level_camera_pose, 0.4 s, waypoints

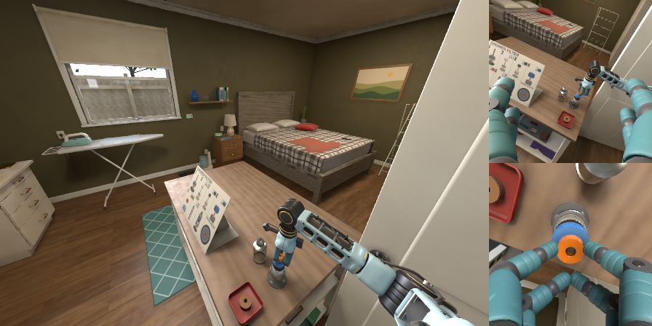R 148 576 407, 0 100 1, 52 -1 85, 22, tips 18 -19 131, 19 19 131, -19 6 127, -19 -7 127. L -305 137 124, 61 27 75, 79 -28 -55, 112, tips 19 66 131, 19 -66 131, -19 -66 131, -19 66 131. Base. Camera 1517, 0 42 91, 100 0 0
R537644352500600501552499585022t500500500i500500500m500500500r500500500 L424534281561527575579472445112t500500500i500500500m500500500r500500500 B500500500

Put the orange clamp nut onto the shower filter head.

R533644350501600499600499501007t501509497i498485495m500499500r500501500
